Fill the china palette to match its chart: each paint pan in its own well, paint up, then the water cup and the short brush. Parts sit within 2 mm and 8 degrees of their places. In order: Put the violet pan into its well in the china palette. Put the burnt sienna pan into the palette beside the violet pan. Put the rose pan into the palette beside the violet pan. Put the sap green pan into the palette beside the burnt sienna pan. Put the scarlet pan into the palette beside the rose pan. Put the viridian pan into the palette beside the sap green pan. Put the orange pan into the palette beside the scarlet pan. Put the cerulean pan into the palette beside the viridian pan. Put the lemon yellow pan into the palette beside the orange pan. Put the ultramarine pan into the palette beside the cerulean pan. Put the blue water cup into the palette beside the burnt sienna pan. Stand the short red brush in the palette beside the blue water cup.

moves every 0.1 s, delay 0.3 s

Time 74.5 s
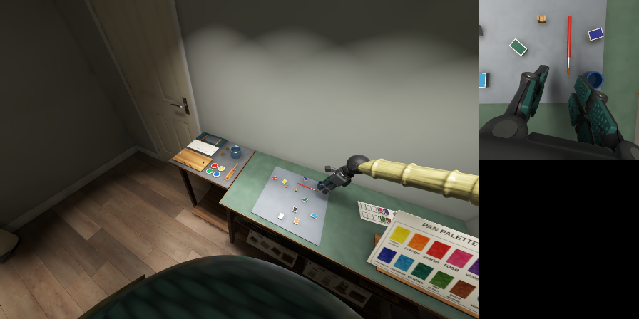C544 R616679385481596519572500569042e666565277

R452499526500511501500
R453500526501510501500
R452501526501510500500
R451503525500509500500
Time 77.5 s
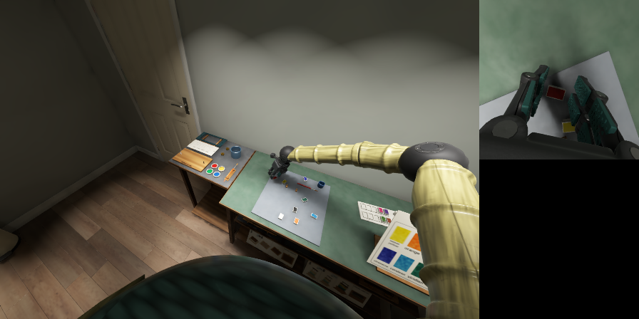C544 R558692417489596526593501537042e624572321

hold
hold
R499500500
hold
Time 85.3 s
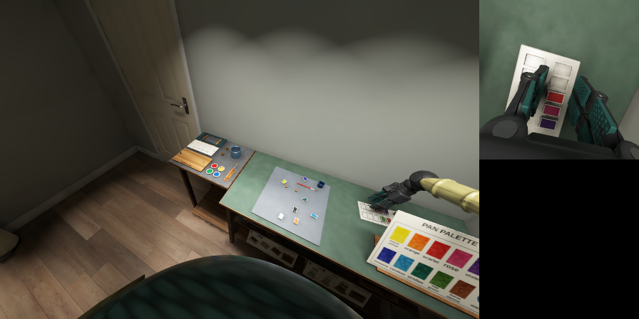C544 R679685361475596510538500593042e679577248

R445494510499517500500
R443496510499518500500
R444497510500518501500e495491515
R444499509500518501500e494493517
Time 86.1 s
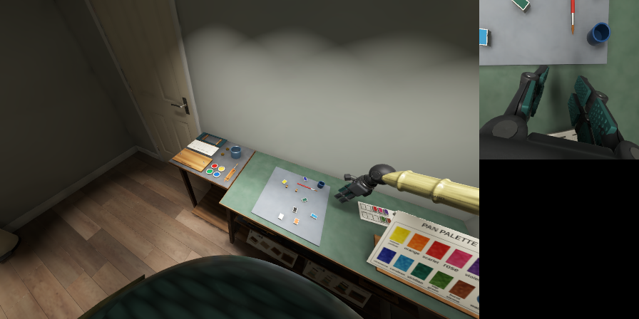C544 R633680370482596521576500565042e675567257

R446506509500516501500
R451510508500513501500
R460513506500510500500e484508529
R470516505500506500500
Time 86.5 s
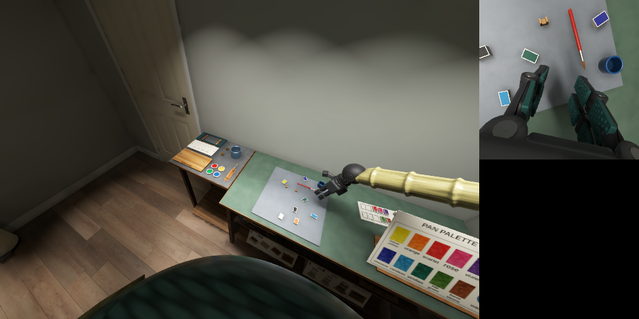C544 R609682374488596525590500543042e669563272

R482515503
R492512501
R498508500
hold
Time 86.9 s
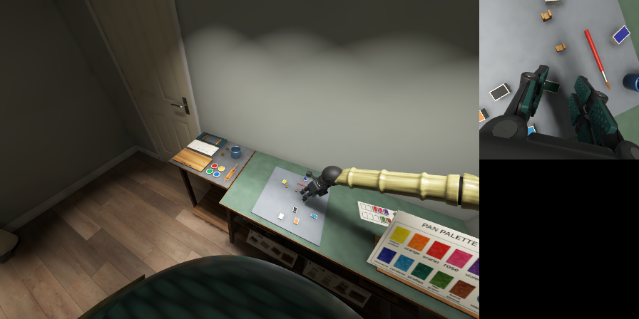C544 R595688376491596526594500534042e663567282

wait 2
R499501500
R498503500
R498506500
R499507500
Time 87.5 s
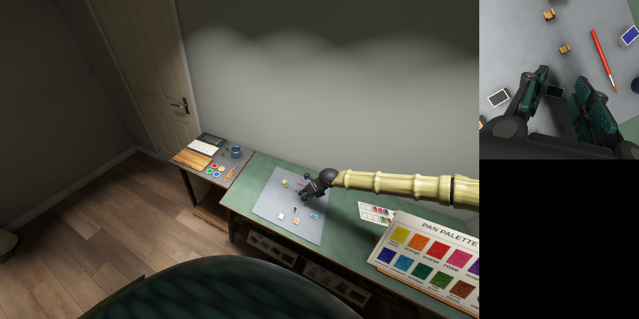C544 R595690376490596526594500534042e663568283

R499507500
R499507500
R500506500
R500503500
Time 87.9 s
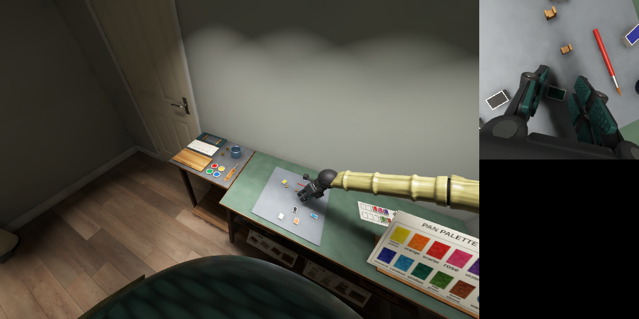C544 R594692376490596526594500534042e662570284

R500501499
hold
hold
hold
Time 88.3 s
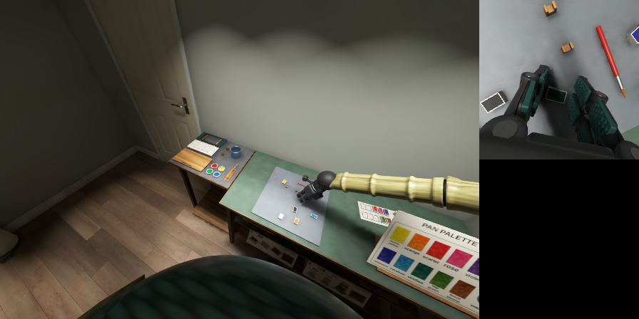C544 R594695376490596526594500534042e662571284

R499500501500500500482
hold
hold
hold
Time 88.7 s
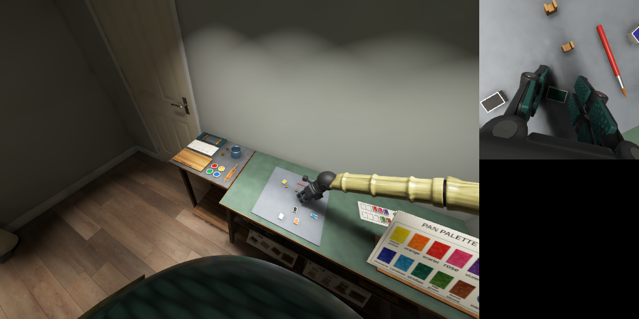C544 R594695376490596526594500534038e662571284

R500496499
R500490499500500500494
R504481499
R512473496500498500500
R525472492500495500500
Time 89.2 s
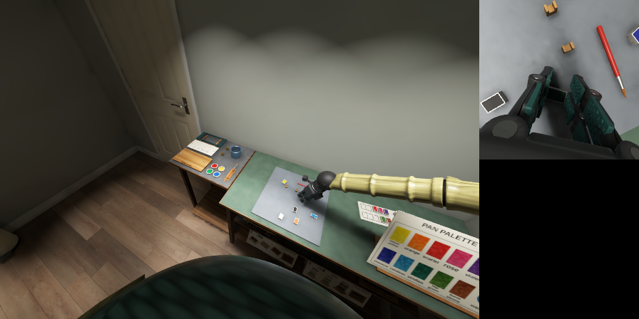C544 R594694376490596526594500534029e662570284

R539475487500492500500e519488465
R548482484499488500500e522495458
R552489483499485500500
R553493483500483500500
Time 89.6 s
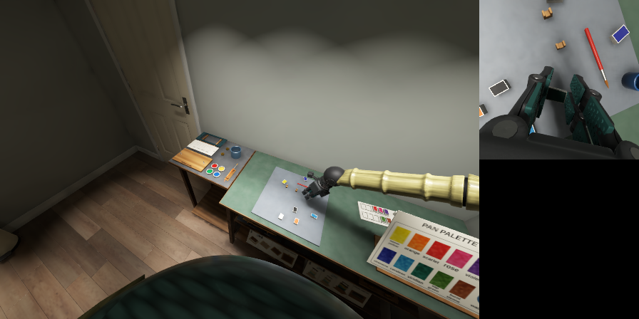C544 R602683374489596526592500539029e668563273

R553496483500482500500
R553498483500482500500
R553499483500482500500
R554500482500482499500
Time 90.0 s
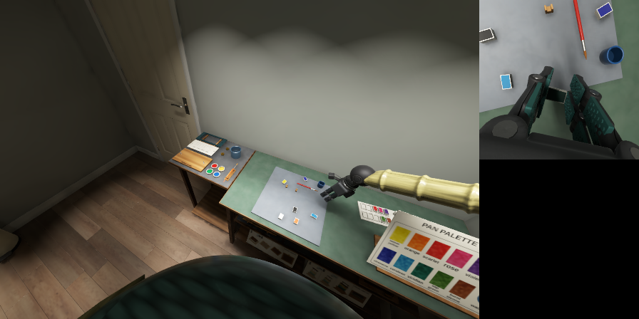C544 R625678366483596522581500559029e676564255

R553501482500482499500
R552504483500482499500
R553506483500482499500
R550509484500484500500
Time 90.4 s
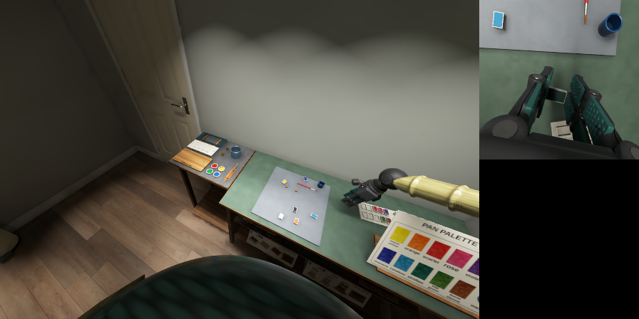C544 R648678358478596517563501578029e680568243

R545513485500487500500
R537516487500491499500
R525519491500495499500
R514517496500497499500
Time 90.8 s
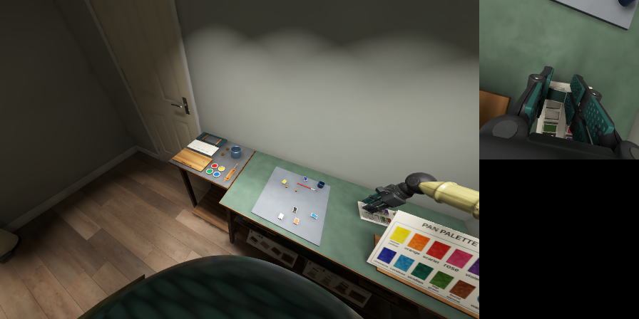C544 R671681351474596511541501591029e681573237

R506514498
R501507500
R499503500
hold
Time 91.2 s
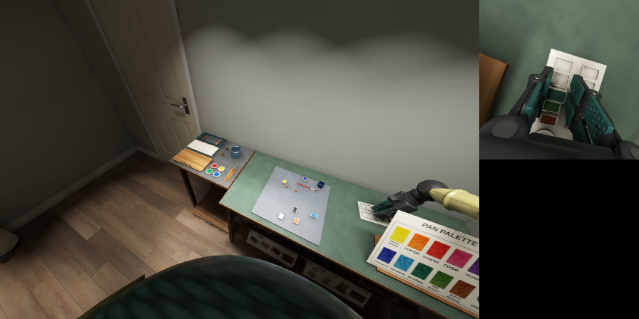C544 R681689348473596509534501594029e681576238

hold
R499500500
R499502500
R498503500
R498504501
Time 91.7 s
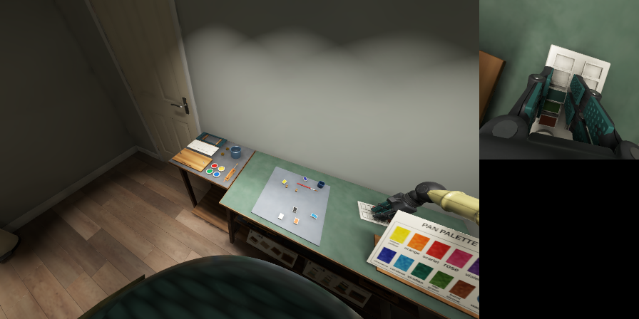C544 R681691348474596509534501594029e681577238

R499504501
R499503500
R499502500
R499502500
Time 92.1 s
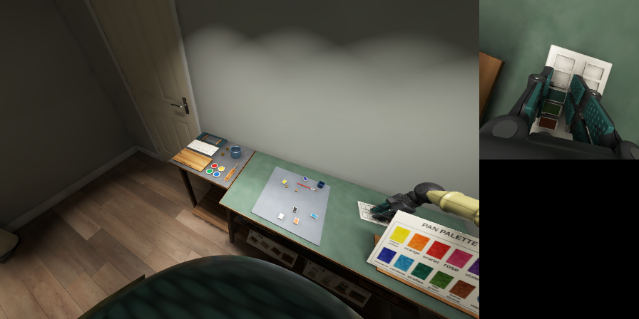C544 R680692348474596509534501594029e681578239

R499502500
R499502500
hold
hold
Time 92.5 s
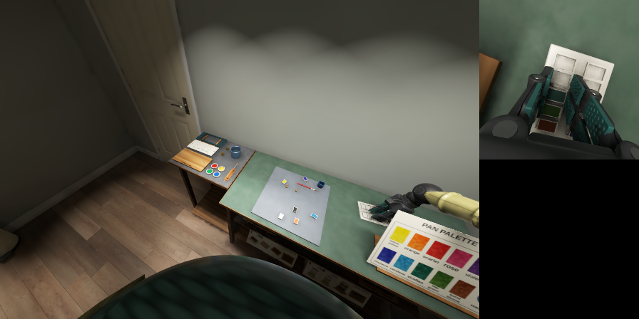C544 R680694348474596509534501594029e681578240

R500500500500500500513
hold
hold
hold
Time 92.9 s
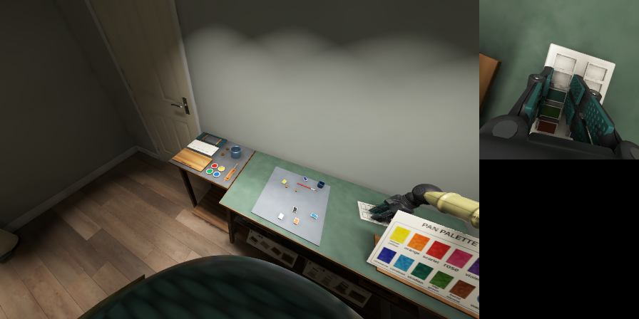C544 R680694348474596509534501594031e681578240

R499498500
R499493500
R498487500
R493478501
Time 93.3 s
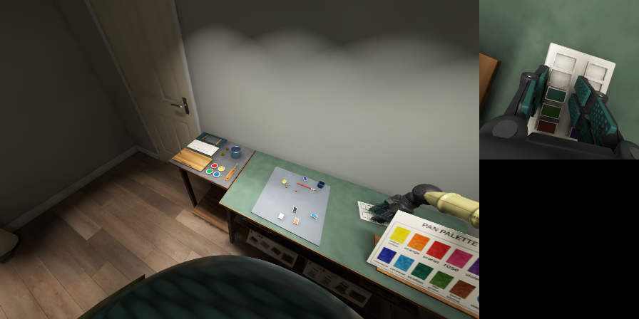C544 R680694348474596509534501594042e681578240

R485471502500501500500
R470473505
R457479507500501500500
R450487509500502500500
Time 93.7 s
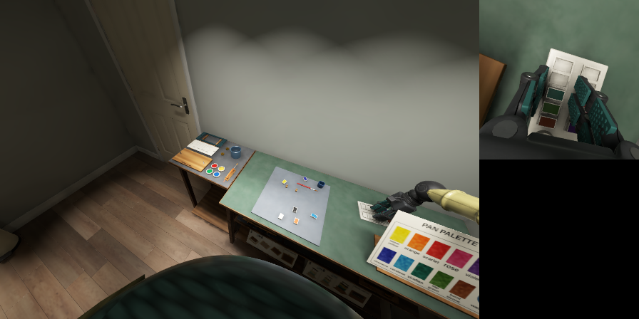C544 R676684348474596510535500594042e681574237

R447493508500503500500e498496510
R445497508500503500500e497496513
R446500506500503501500e496497516
R446500504500503501500e496498516
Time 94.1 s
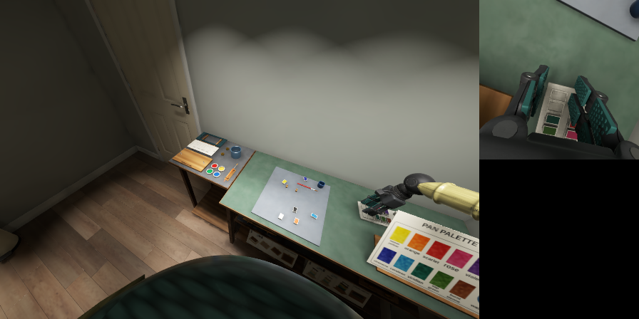C544 R657680352475596510538500593042e681570239

R445499502500503500500
R446498500500503500500
R445500497500503501500
R446500495500503501500
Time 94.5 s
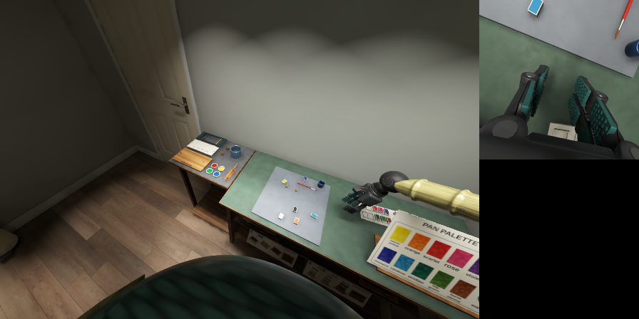C544 R634680354475596512542500591042e679568245

R446500493500503500500
R447500491500503500500
R445500489500503501500e493499519
R446502488499503501500e492503521
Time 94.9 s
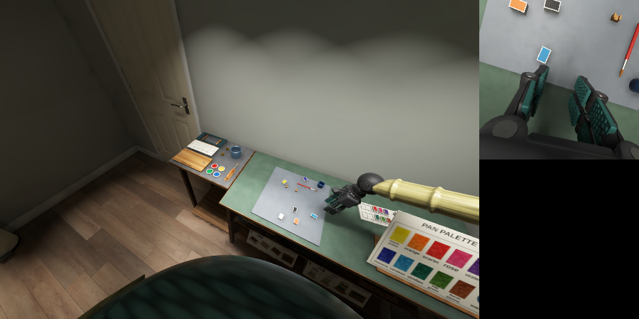C544 R611680352476596513547500589042e677565254

R449504488499503500500
R452509489500502500500
R458512491500502500500
R470516493
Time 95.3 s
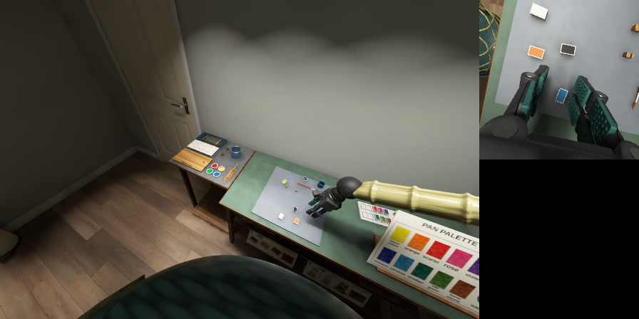C544 R588680347476596513551500586042e673565264

R480517495
R490515498500500501500
R497510500
R500505500
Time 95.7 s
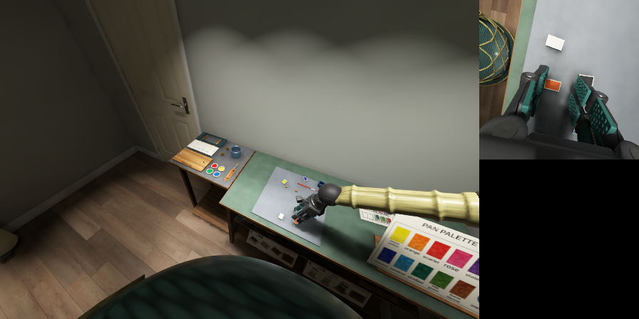C544 R574687344477596514552500585042e668568274

hold
hold
R500501500
R500503500500499500500
